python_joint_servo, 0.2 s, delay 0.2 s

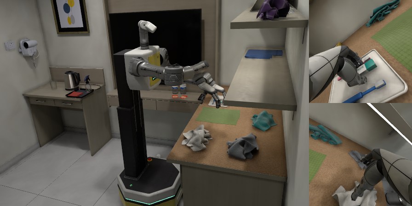R joints 80 54 -75 119 -126 90 -81, 554 -130 211, 0 0 -100, 96 -28 0, 104, tips 9 -10 133, 25 112 135, 7 113 135, -11 113 131. L joints -4 48 -15 118 22 -59 35, 531 411 25, 9 0 -100, -100 0 -9, 38, tips 14 -24 134, 25 -78 136, 7 -77 136, -11 -78 131. Torso joints 764. Base. Camera 884 -1787 887, -37 85 -36, 92 38 -7
right.servo_j([1.401, 0.937, -1.305, 2.077, -2.206, 1.577, -1.410])
right.gripper.move(0.104)
right.move_thumb(0.009, -0.010, 0.133)
right.move_index(0.025, 0.112, 0.135)
right.move_middle(0.007, 0.113, 0.135)
right.move_ring(-0.011, 0.113, 0.131)
left.servo_j([-0.068, 0.832, -0.264, 2.066, 0.384, -1.033, 0.602])
left.gripper.move(0.038)
left.move_thumb(0.014, -0.024, 0.134)
left.move_index(0.025, -0.078, 0.136)
left.move_middle(0.007, -0.077, 0.136)
left.move_ring(-0.011, -0.078, 0.131)
torso.move(0.764)
base.move(0.000, 0.000, 0.000)

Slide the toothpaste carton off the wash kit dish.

left.servo_j([-0.068, 0.831, -0.265, 2.063, 0.383, -1.029, 0.601])
left.gripper.move(0.026)
left.move_thumb(0.015, -0.030, 0.134)
left.move_index(0.025, -0.073, 0.136)
left.move_middle(0.007, -0.071, 0.136)
left.move_ring(-0.011, -0.073, 0.132)
